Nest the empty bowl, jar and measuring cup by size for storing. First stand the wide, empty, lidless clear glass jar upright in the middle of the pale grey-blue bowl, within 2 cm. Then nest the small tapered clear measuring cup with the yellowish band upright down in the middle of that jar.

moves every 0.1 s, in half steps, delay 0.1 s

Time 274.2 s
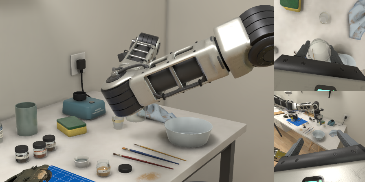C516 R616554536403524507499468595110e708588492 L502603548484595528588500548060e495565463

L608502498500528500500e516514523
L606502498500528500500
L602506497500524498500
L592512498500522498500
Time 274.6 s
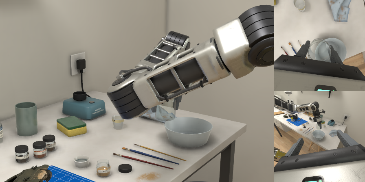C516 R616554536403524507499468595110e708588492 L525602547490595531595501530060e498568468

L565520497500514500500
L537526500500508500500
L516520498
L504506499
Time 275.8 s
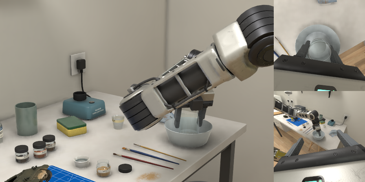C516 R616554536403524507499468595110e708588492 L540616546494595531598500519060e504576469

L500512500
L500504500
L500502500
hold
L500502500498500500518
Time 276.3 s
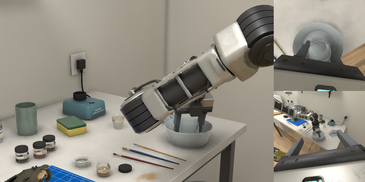C516 R616554536403524507499468595110e708588492 L540619546494595531598500519060e505577468

hold
hold
hold
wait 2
L501480496
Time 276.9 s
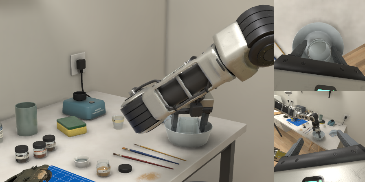C516 R616554536403524507499468595110e708588492 L540619546494595531598500519078e505577469

L500458492
L500432490
L495420489
L464434506500498498500
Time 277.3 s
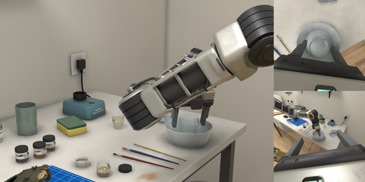C516 R616554536403523507499468595110e708588492 L540611545494595531598500519078e503575469

L430462526500496498479
L409486541500490500500
L403498545500484500469
L402504545500478500500
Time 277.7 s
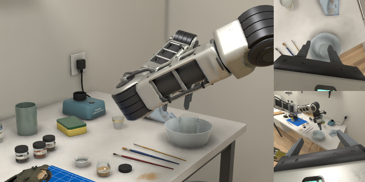C516 R616554536403524507499468595110e708588492 L527602549493595531597500522057e500569470

L401506543500474500479
L402506545500474502500
L403508545500476502485
L409518543502480502500
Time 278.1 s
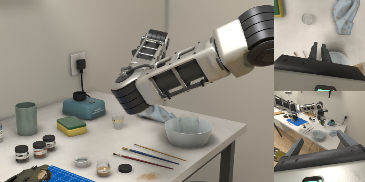C516 R616554536403524507499468595110e708588492 L507603558489595528592500539015e500567473

L421530539502484500500
L443534529500490500500
L466530520
L486518511
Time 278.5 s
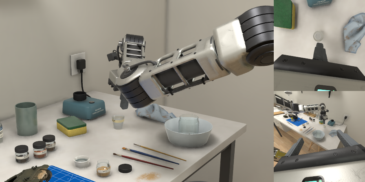C516 R616554536403524507499468595110e708588492 L490608566486595527587499550000e503565480

hold
hold
L500500500500498502500
hold
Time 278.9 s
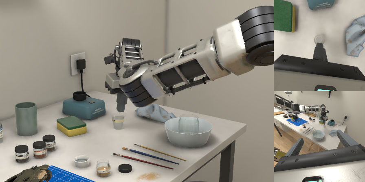C516 R616554536403524507499468595110e708588492 L488610568485595527587499550000e504565481

L500500500500500500500
hold
hold
L495512507491500496500
L493524514481500490500
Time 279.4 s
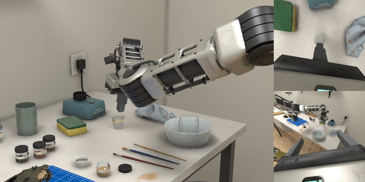C516 R616554536403524507499468595110e708588492 L488610568485595526587500550000e504565481

L493534516481500488500
L494538512486500491500
L497536507491500496500
L499530504
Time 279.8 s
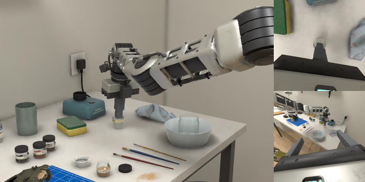C516 R616554536403524507499468595110e708588492 L487618570493599514587499550000e511562492

L498520500
L498508498500500502511
hold
L500498500
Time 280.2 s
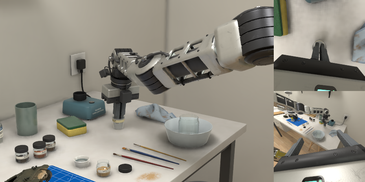C516 R616554536403524507499468595110e708588492 L486621571492599513587500550005e513562495

hold
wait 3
L505482497
L511460495
L520436489
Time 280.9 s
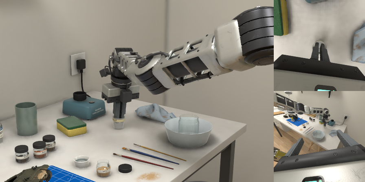C516 R616554536403524507499468595110e708588492 L487620570492599513587500550007e512562494

L529424485500502498500e471490474
L546422475500506498500
L562432467500508498500
L579456459498512498500
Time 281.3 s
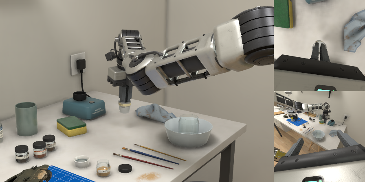C516 R616554536403523507499468595110e708588492 L493605567492599514587500548007e507561489

L588478455498516498500
L596494452498520498500
L595500450498520498500
L596502452498520498500
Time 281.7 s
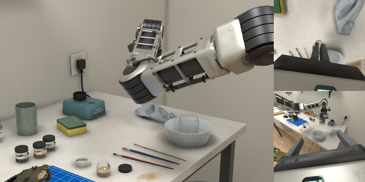C516 R616554536403523507499468595110e708588492 L511598558494599514592500539007e504565482

L594504454498518498500e495506487
L590504455497518497500e492496492
L581502459497516497500e493492495
L562502467498512498500e494490499
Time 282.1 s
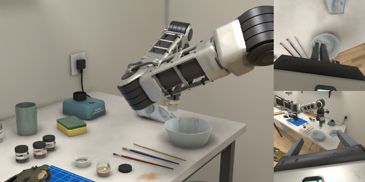C516 R616554536403523507499468595110e708588492 L530598548496599514597500526007e503567479

L540502479500508498500
L518502490500504498500
hold
L502500502
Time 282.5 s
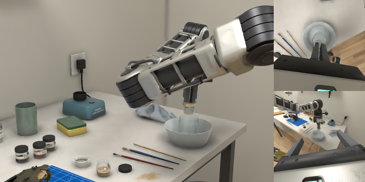C516 R616554536403523507499468595110e708588492 L540599543498599514598500519007e502566478

hold
L500500500
L500504500
L500518502498502500500
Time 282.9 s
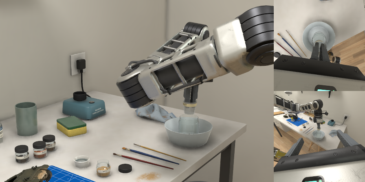C516 R616554536403524507499468595110e708588492 L540599543498599513598499519007e502566479

L500532502
L500544502498500500500
L500548502498500500500
L501548504
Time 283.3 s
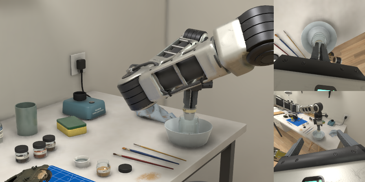C516 R616554536403524507499468595110e708588492 L540605543498599512598500519007e503567478

L499544504498500498500
L499540504
L498536502
L500530500498500500500
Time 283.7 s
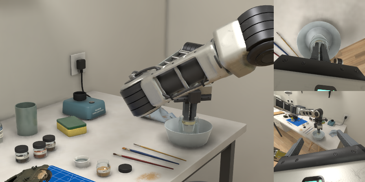C516 R616554536403524507499468595110e708588492 L540614544498599511598500519007e504571477

L500522502
L500512502
hold
hold
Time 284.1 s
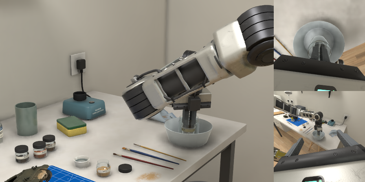C516 R617554536403524507499468595110e708588492 L540619545498600510598500519007e505572477

L500500500500500500495
hold
hold
hold
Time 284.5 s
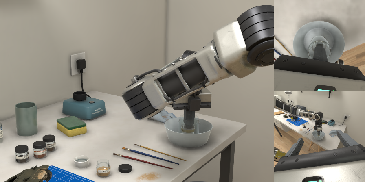C516 R616554536403524507499468595110e708588492 L540619545498600510598500519000e505572477

hold
hold
L500482500
L500462500
L500444498
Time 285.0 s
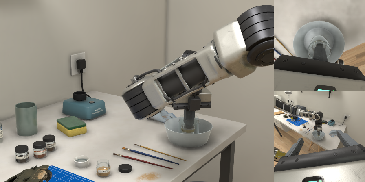C516 R616554536403524507499468595110e708588492 L540618545498600510598500519000e505572477

L501434496
L503426487502500500500
L505422476504500501500e475460499
L508430453513500503500e460454476
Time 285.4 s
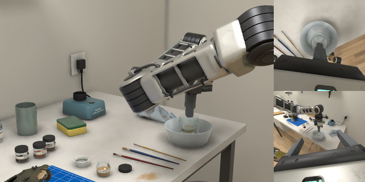C516 R616554536403523507499468595110e708588492 L540604543498599511598500519000e503568479

L512440434521500503540e456464453
L514450427526500504540e462476443
L514458433524500505540
L509470451517500502540
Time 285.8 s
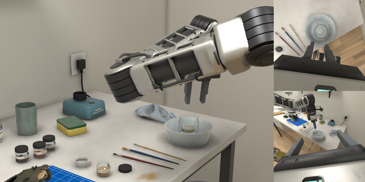C516 R616554536403523507499468595110e708588492 L542591531495597524598500519040e495560470

L505482468511500502540
L503492485506500501530
hold
hold
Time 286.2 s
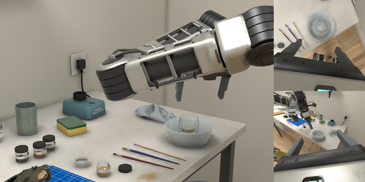C516 R616554536403523507499468595110e708588492 L544586523493594534598500519110e492557464

hold
hold
hold
hold
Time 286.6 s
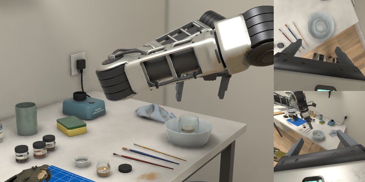C516 R616554536403523507499468595110e708588492 L544586523494594534598500519110e492557464

hold
hold
hold
hold
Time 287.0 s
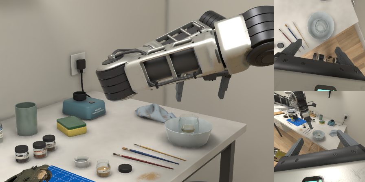C516 R616554536403524507499468595110e708588492 L544586523494594534598500519110e492557464

done
